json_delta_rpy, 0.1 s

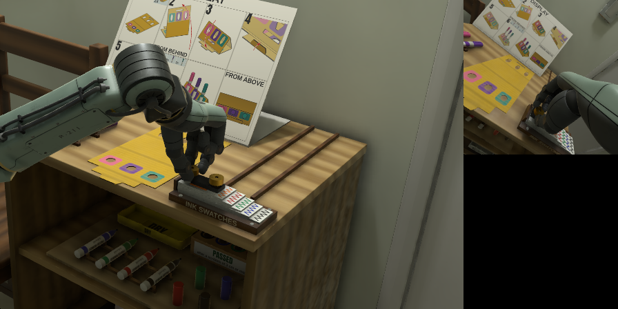R 509 -187 58, 17 5 -98, 94 27 18, 12, tips 14 38 147, 32 69 149, 7 71 150, -14 51 68. Camera -122 -898 537, 65 63 -43, 73 -68 9

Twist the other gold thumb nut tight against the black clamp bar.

{"arm": {"position": {"x": -0.3, "y": 0.3, "z": -0.1}, "rotation": {"roll": 0.1, "pitch": 0.3, "yaw": -4.3}, "grip": 0.00, "middle": {"middle_x": 0.2, "middle_y": 1.1, "middle_z": 0.6}}}
